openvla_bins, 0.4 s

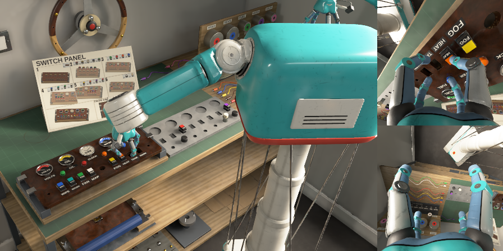R 498 -366 1544, -6 79 62, -99 1 -11, 126, tips 0 -73 123, 72 0 123, 0 72 123, -72 0 123. L -229 88 1508, 3 73 68, -76 46 -46, 53, tips 0 33 124, 33 0 123, 0 -33 123, -33 0 123. Base. Camera 1111, 6 -78 -62

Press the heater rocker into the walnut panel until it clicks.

128 128 128 128 128 128 255 128 128 128 128 128 128 128 128 128 128 128 128 142 115 130 128 130 124 76 128 119 128 122 128 127 128 135 128 135 128 128 128 128 128
